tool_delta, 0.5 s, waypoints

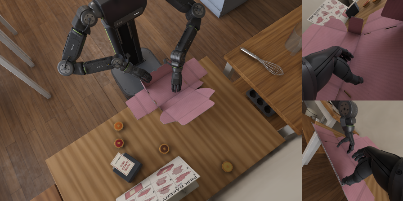R -147 1247 649, 31 94 -13, 87 -34 -35, 66, tips 13 0 105, 18 79 105, 3 79 105, -10 79 102, -23 80 90. L 32 1310 619, 0 100 -5, 12 5 99, 64, tips 13 -1 104, 17 -78 105, 3 -78 106, -10 -79 102, -23 -79 90. Base. Camera 2122, -8 93 37, 100 9 0

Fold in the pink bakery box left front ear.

R495587547526502485501i500500500m500500500r500500500l499500500 L448593446523497491501t500500500i501500500m500499500r500500501l500499499 B500500500
